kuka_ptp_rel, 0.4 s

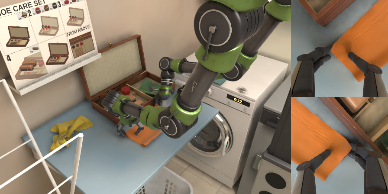R joints -4 15 64 34 -98 40, 530 -110 903, 18 14 -97, 74 -67 4, 42, tips 0 -30 145, 12 29 146, -12 29 147. L joints -3 13 67 34 -99 44, 517 126 903, 16 -11 -98, -70 -71 -3, 42, tips 0 30 145, 12 -29 147, -12 -29 146. Torso joints 839. Base. Camera -179 808 1815, 53 -61 -59, -75 -66 -1

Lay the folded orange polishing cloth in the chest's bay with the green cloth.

R: PTP_REL {A1 0.53, A2 0.50, A3 0.15, A4 -0.11, A5 -0.84, A6 -0.06}
R: GRIP(42.5)
L: PTP_REL {A1 0.58, A2 0.59, A3 -0.03, A4 -0.13, A5 -0.78, A6 -0.17}
L: GRIP(42.8)
